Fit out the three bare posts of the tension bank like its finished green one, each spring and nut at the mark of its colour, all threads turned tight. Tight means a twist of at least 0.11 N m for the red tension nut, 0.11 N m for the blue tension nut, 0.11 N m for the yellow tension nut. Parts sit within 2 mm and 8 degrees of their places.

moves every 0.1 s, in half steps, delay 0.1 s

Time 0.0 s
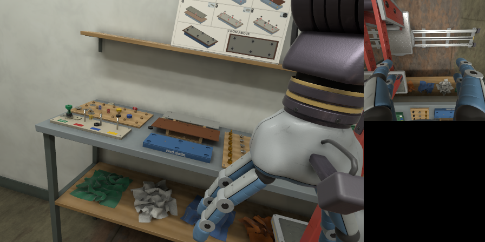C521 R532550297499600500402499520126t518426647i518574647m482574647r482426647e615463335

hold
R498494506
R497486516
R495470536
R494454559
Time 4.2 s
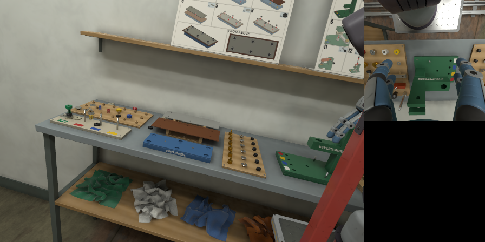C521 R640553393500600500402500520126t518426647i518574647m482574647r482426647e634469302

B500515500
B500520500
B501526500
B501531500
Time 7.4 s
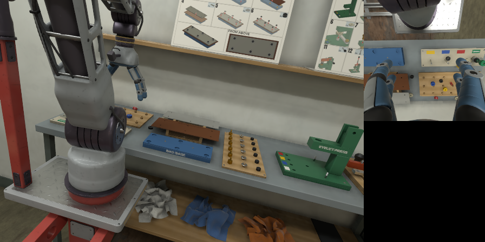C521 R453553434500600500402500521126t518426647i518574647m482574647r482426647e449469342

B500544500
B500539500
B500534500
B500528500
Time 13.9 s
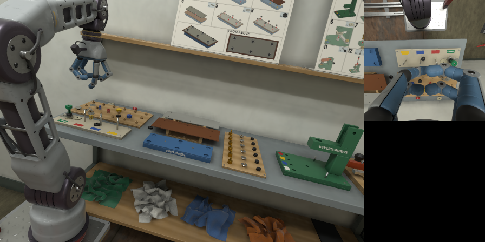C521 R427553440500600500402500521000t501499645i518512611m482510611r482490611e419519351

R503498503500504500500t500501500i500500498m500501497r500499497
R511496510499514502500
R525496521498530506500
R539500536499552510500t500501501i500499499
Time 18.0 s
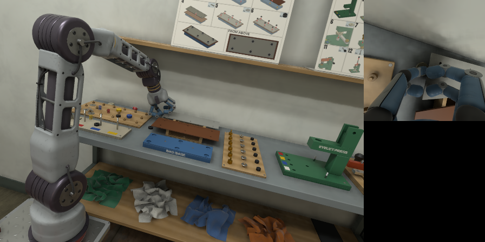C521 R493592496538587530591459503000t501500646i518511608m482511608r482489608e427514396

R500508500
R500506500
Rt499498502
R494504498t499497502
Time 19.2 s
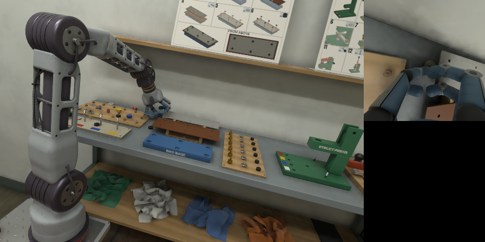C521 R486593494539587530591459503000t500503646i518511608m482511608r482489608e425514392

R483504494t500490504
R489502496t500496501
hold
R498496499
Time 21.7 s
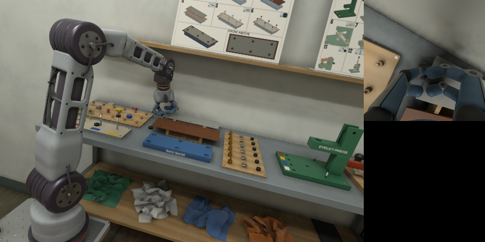C521 R492593496513596526594480527000t500502645i518511608m482511608r482489608e433515402

Rt500497502
Rt500496503
Rt500495503
Rt500494503
R500508500t500493503
R499506497t500492503
R493506496
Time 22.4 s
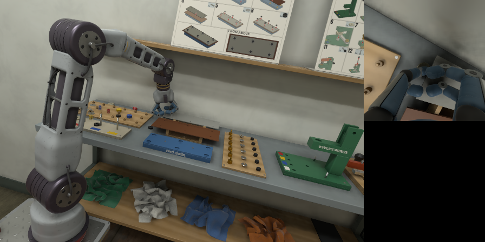C521 R492593496513596526594480527000t501503645i518511608m482511608r482489608e433515402

R487506496t500491504
R483504494t499490504
R483504494
R482506496
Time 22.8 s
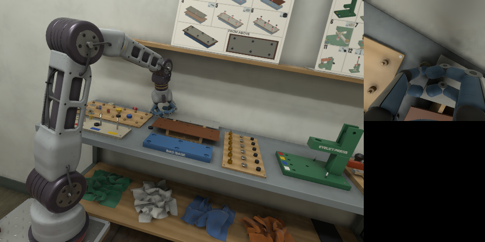C521 R490593495513596526594480526000t501502646i518511608m482511608r482489608e432515401

R482506496
R482506496t499491504
R482504496t499490504
R480506496
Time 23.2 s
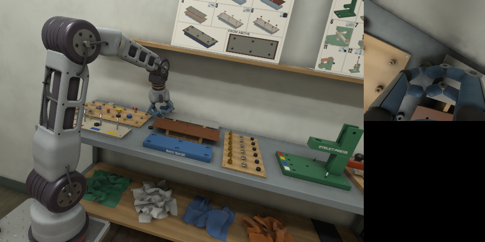C521 R487593494514596526594479527000t500502646i518511608m482511608r482489608e430514399

R480506496
R485506495t500490504
hold
Rt500489504
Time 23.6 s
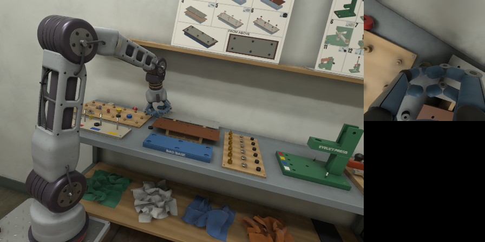C521 R484593493514596526594479526000t500501646i518511608m482511608r482489608e429514397

hold
hold
R497502501t499489504
R496494501
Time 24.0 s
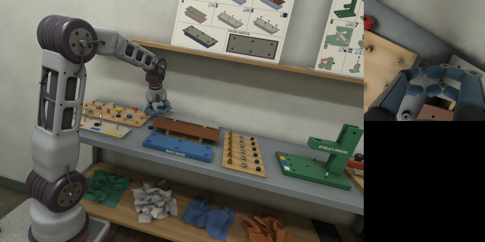C521 R484592493513596526594480526000t500500647i518511608m482511608r482489608e429514397

R496484499
R493472489498498499500t500493503
R479452460494494498500t500502500
R462438423488492498500t501508497
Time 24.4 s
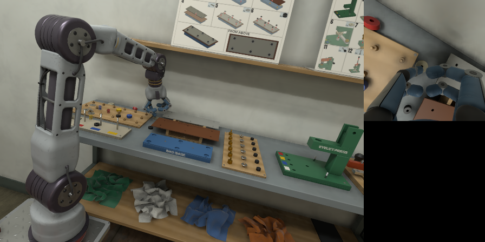C521 R483588492513596525594480528005t499490651i518511608m482511608r482489608e428514396

R444442381482488498500t501509496
R435458357475482498500
R443476364472480497500t500503499
R463492394469480498500
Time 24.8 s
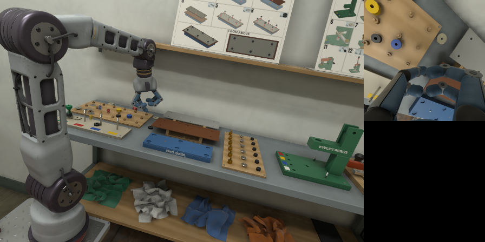C521 R472578467513598514590482539000t500499647i518511608m482511608r482489608e419514379

R492502439468480500500
R520508477468478502500
R543524516470480503500
R554536536472482502500
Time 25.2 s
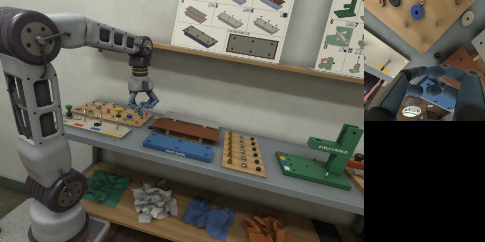C521 R472579456513599495583492555000t500500647i518511608m482511608r482489608e416514375

R549538539480486502500
R533528529487492502500
R517514514
R504506506498498499500
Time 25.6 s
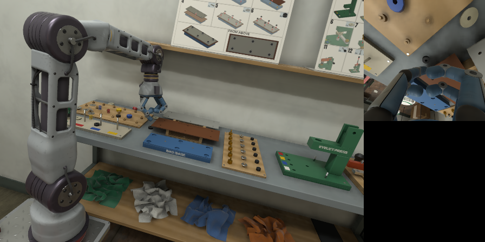C521 R480585463512598483579501562000t500500647i518511608m482511608r482489608e426514392

hold
hold
hold
R499512502
R499524502
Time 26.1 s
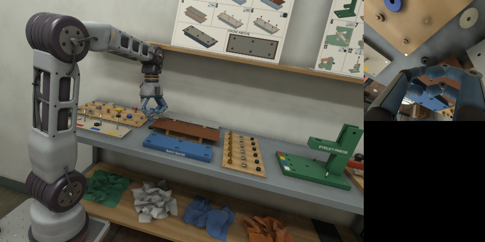C521 R481585463513598484578500562000t500500647i518511608m482511608r482489608e426514392

R499530502
R500528500
R500522500
R500514500
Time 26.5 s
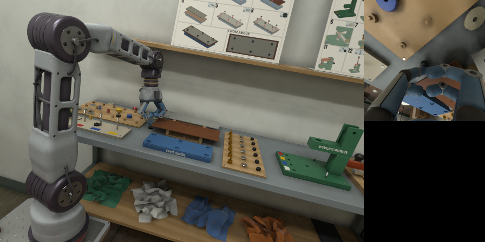C521 R480590463513598484578500562000t500500647i518511608m482511608r482489608e426514393

R500506500
R500504500
R494504500
R488502498
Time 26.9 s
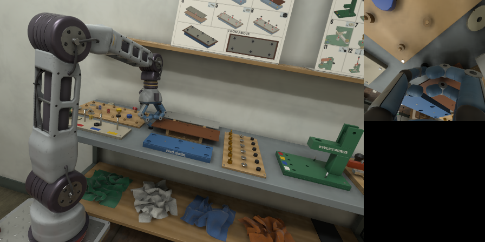C521 R480592463513598484578500562000t500502646i518511608m482511608r482489608e426514393

R484502497t501498501
R484502497t501497501
R488502498
Rt501496502
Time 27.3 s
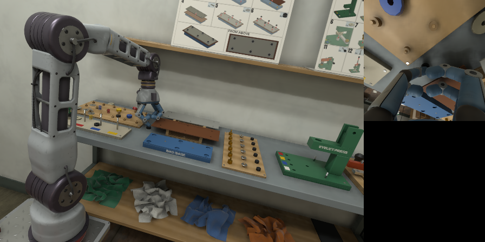C521 R477592463513598484578500562000t500502645i518511608m482511608r482489608e426513391

R498494499
R500486500t500496503
R500478500
R500474500t500501500
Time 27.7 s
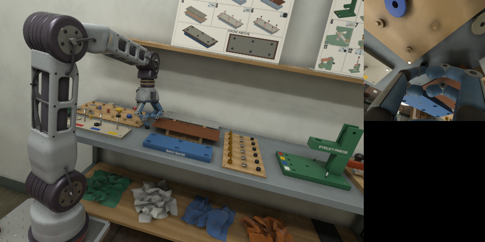C521 R477590463513598484578500562000t500498648i518511608m482511608r482489608e425513391

R499480502t500502499
hold
R500500500t500501499
hold
hold
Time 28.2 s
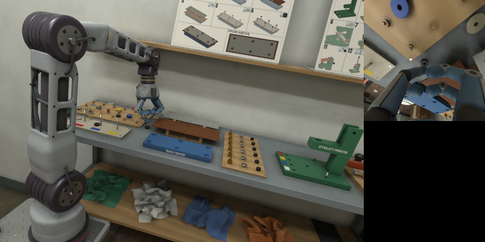C521 R477587463513598484578500562000t500500647i518511608m482511608r482489608e425513390

R498484487
R495468475
R494460479
R497468491
R499480497
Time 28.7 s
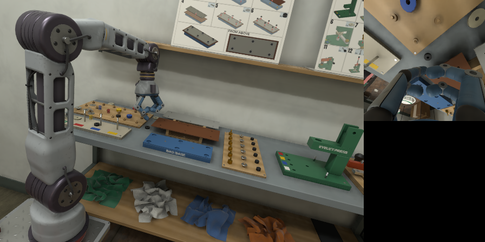C521 R476581459513598484578500562000t500500647i518511608m482511608r482489608e423513387

hold
hold
hold
Rt501496501i500501504m500501504r500499504
Rt505480506i500509521m500510521r500490521
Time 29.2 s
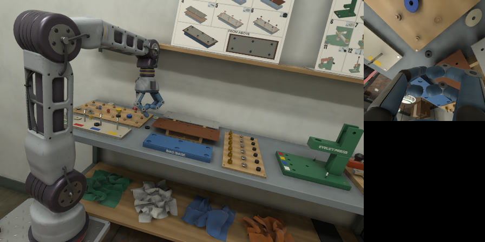C521 R476580459513598484578500562000t501499647i518512609m482511609r482489609e423513387

Rt508455507i500533537m500534537r500466537
Rt513443502i500550534m500550534r500450534
Rt513447495i500553518m500553518r500447518
hold
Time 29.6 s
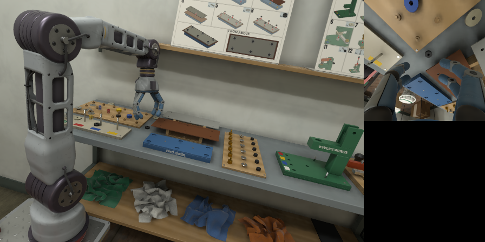C521 R476580459513598484578500562082t511450653i518549647m482549647r482451647e423513387

Rt505484495
Rt502494497i500505499m500505499r500495499
hold
Rt501502500i500497500m500497500r500503500
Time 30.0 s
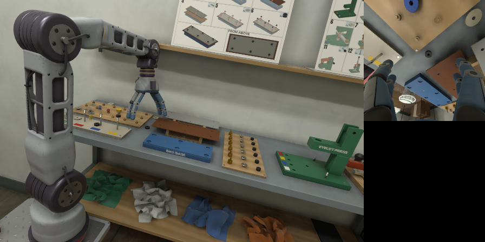C521 R476580459513598484578500562126t518426647i518574647m482574647r482426647e423513387

R500500500500498500500t500507500i500493500m500493500r500507500
R498500499500496500500t500510500i500490500m500490500r500510500
R496500501498494499500t500511499i500489499m500489499r500511499
R496500501498494499500t500509499i500489499m500489499r500511499
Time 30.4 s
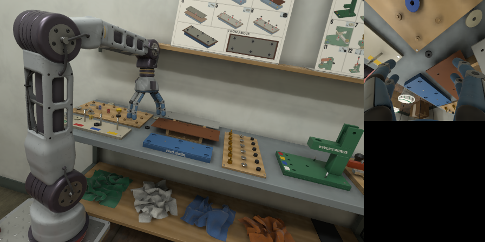C521 R476580459513598484577500564114t518435647i518565647m482565647r482435647e423513386

R496498501498492499500t500507500i500489500m500489500r500510500
R496498499500492500500t500505500i500490500m500490500r500510500
R494498498499492502500t500505500i500489500m500489500r500511500
R492498499497488501500t500507500i500489497m500489498r500512498
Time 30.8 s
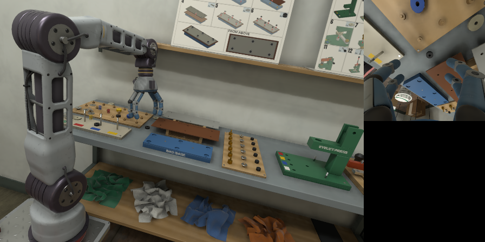C521 R475580459514598484573501568089t518445646i518550647m482551647r482449647e422513386

R487500500496480501500t500508500i500488493m500488493r500512493
R482500498496472501500t500509500i500488489m500488489r500512489
R480500498495468503500t500509498i500489487m500489486r500511486
R478500497493466502500t500509494i500490490m500490490r500510490
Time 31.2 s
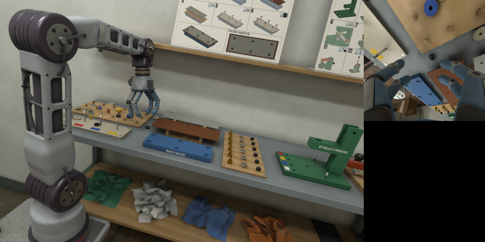C521 R472579459516597483560504580063t518455646i518534636m482535636r482465636e422513384

R477500499493464502500t500508491i500491495m500491495r500509495
R475500498493462502500t500509488i500497498m500497498r500503498
R473500498491460501500t500509489i500497499m500496499r500504499
R473500498489458501500t500510493i500498500
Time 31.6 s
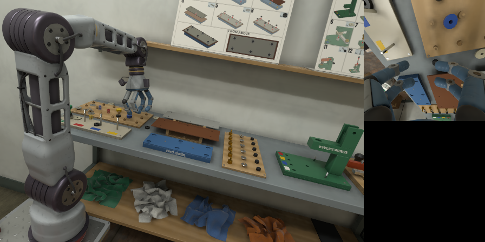C521 R468579458519597483540508591046t518465635i518527631m482528631r482472631e421513382

R471500499489456503500t500507498i500499500m500499500r500501500
R471500499489456503500t500499504i500493498m500494498r500506498
R469500498489454503500t500494502i500499500m500499500r500501500
R469500498488452505500t500498498
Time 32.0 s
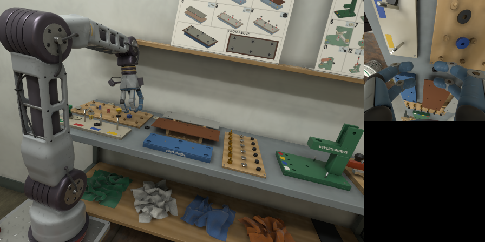C521 R462579458524595482511516598037t518471633i518524630m482524630r482476630e420513379

R469500498486452504500t500502497m500502501r500498501
R468500496486452504500
R468500496484450503500
R465500497484448505500t500503500
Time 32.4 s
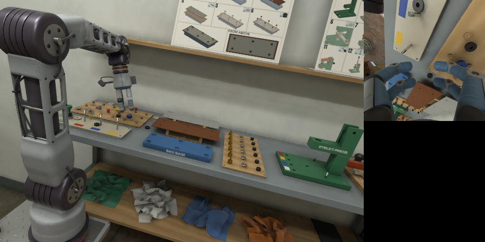C521 R455579457528594482477525594037t518471631i518525631m482525630r482475630e421514377

R465502499482448505500t500503500
R465500497482448505500
R465500497480446504500
R463500497480446504500
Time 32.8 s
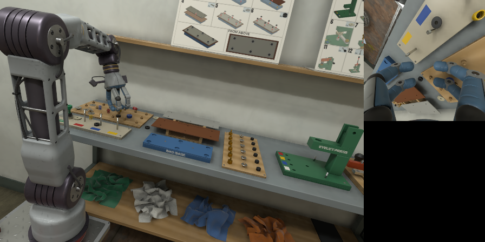C521 R448579457534592481440537571034t518474631i518525631m482525630r482475630e422514375

R461502498477446505500
R461500498477444505500
R461500498475444505500
R461500496473444506500
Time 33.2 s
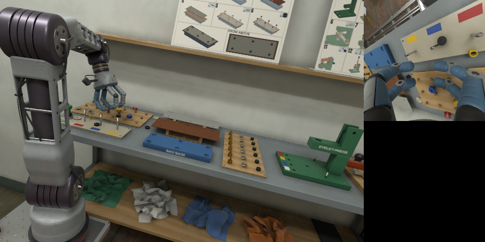C521 R441579456538590480420543541034t518474631i518525631m482525630r482475630e423514375

R461502498473444506500
R461500498473442506500
R459500497471442505500
R459500497468442507500
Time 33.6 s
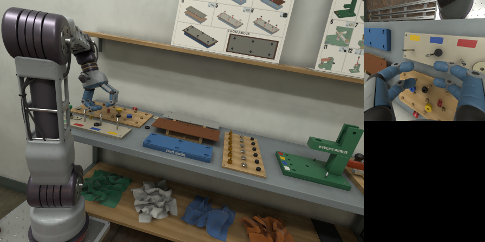C521 R433579456544587480410544497034t518474631i518525631m482525630r482475630e424514376

R459502497466442508500
R457502497466442508500
R457500497464442507500
R457502497464442507500
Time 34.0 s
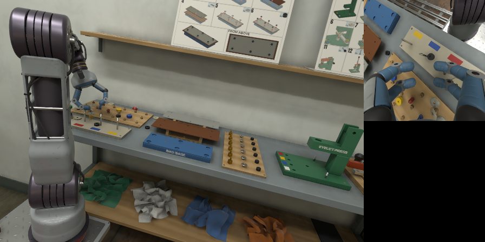C521 R424579455549584478420535452034t518474631i518525631m482525630r482475630e424513380

R456504499462442507500
R457508497462444507500
R461512496464448507500
R467518498470458507500
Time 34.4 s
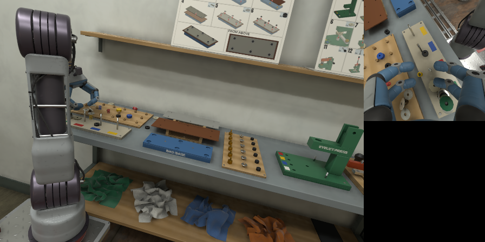C521 R416580454555580478446514417034t518474631i518525631m482525630r482475630e423513384

R475522498477468505500
R485518500487482502500
R494510498493492502500
hold
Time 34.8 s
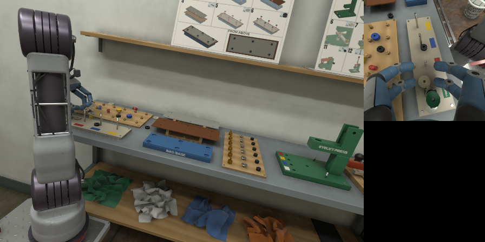C521 R411584454558579477463500407034t518474631i518525631m482525630r482475630e421513388

R500500500
hold
hold
R499512502
R499524504
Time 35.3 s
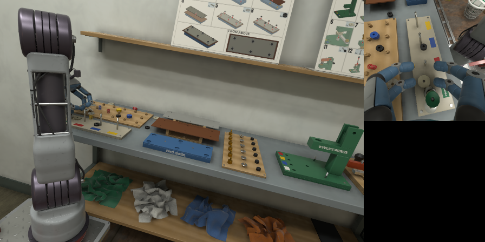C521 R411585454557579477463500407034t518474631i518525631m482525630r482475630e421513388

R499528504
R499526502
R500520500
R500514500
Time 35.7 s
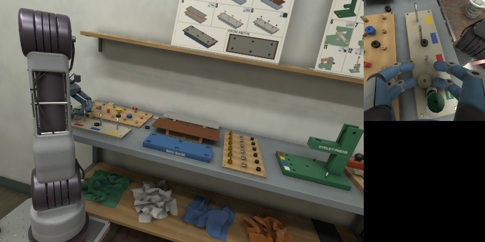C521 R411590454557579477463499407034t518474631i518525631m482525630r482475630e420513390

hold
hold
hold
R500502500t500503500i500497500m500497500r500503500
Rt500505500i500495500m500495500r500505500
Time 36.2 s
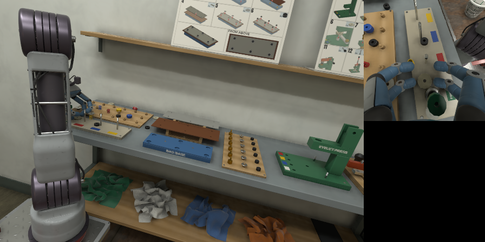C521 R411591454557579477463500407034t518474631i518525631m482525630r482475630e419513390

hold
Rt500504500i500495500m500495500r500505500
Rm500496500r500504500
Rt500502500
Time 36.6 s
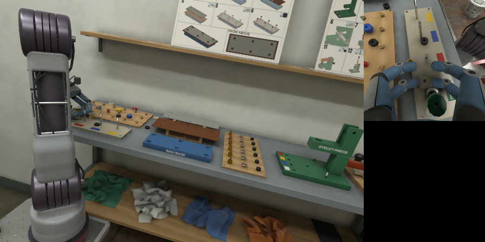C521 R411591454557579477463500407024t518480631i518520631m482520630r482480630e419513390

Rt500498500m500499500r500501500
Rt500500498i500497498m500496498r500504498
R502498501t500501498i500495498m500494497r500505497
R502496501t500503498i500494498m500493497r500507497
R500492500i500496499
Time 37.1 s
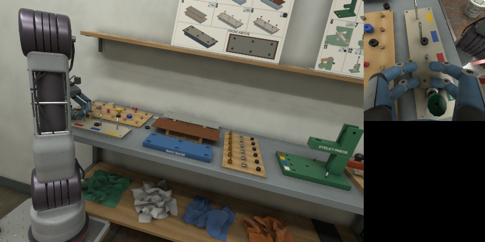C521 R411591455557579477463500407017t518481629i518514629m482520631r482480631e420513390

R500488500
R500478500
R503464499
R512444495500504500500
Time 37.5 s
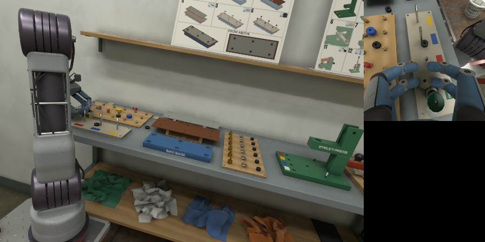C521 R411586454557579477463500407014t518482629i518512628m482520631r482480631e420513389

R530432491502510501500
R563434480502522501500
R591446471501534503500
R613468463499540502500
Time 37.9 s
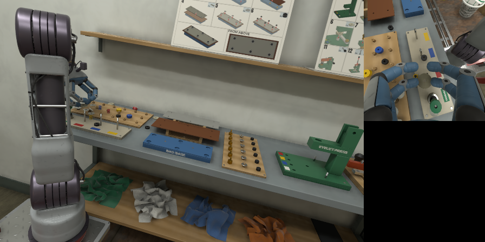C521 R420575452554580472454500411014t518482629i518512628m482520631r482480631e423513384

R620490461500542500500
R620512461499542497500
R611522462497540497500
R585528471497530497500
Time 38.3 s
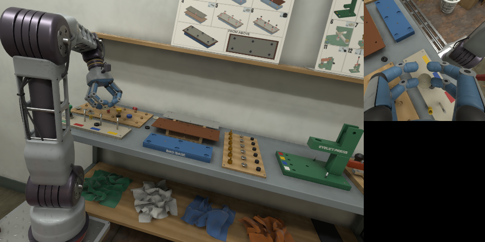C521 R444573443542580458430499429014t518482629i518512628m482520631r482480631e423514376

R555526480497518495500
R526518491499508496500
hold
hold
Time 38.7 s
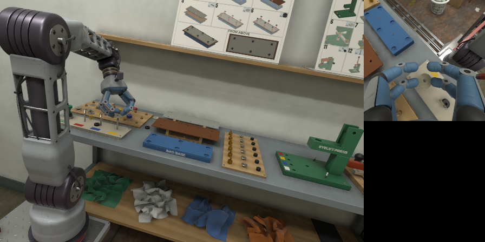C521 R453577440538579452422500438014t518482629i518512628m482520631r482480631e422514377

hold
R501502503
R503502505
R503504503
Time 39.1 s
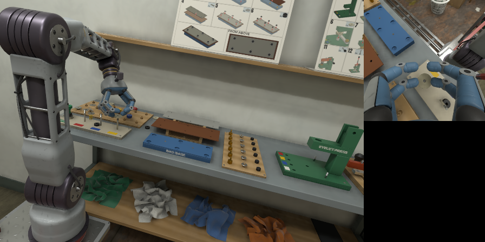C521 R454578440538579452422500438014t518482629i518512628m482520631r482480631e422514377

R502504501
R500508500
R500510500
R500514500
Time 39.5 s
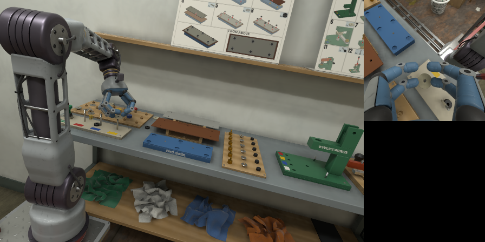C521 R454579440538579452422500438014t518482629i518512628m482520631r482480631e422514378

R500520500
R500532500r500507498
R501544498
R500544500
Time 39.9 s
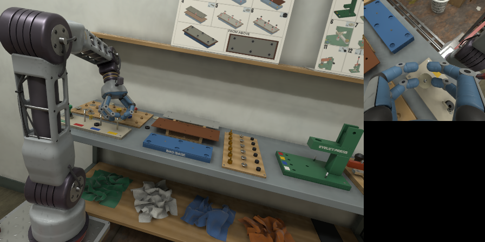C521 R454582440538579452422500438014t518482629i518512628m482521630r482481630e422514379

R500550500
R503534499
R502516501
Rt500500502i500505502m500496500r500503500
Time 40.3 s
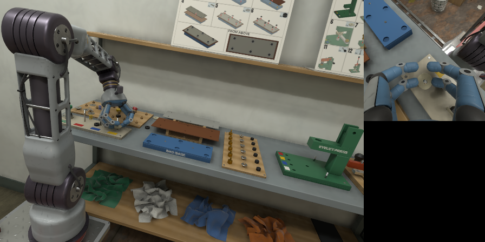C521 R454590440538579452422500438014t518483629i518512628m482521631r482480631e422513381

R500502500m500495500
Rm500494500
Rm500493499r500504499
Rm500492498
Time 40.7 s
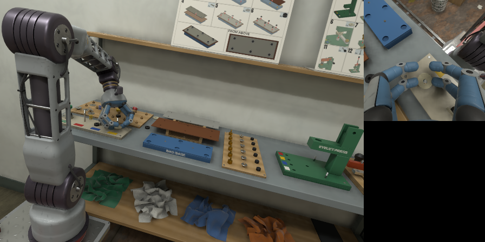C521 R454591440538579452422500438018t518482631i518517630m482521632r482480632e422513381

Rt500496500i500505500m500497497r500501498
R502498501t500492500i500508500m500501497r500496498
Ri500508500m500502497r500495498
Rm500502498r500495499
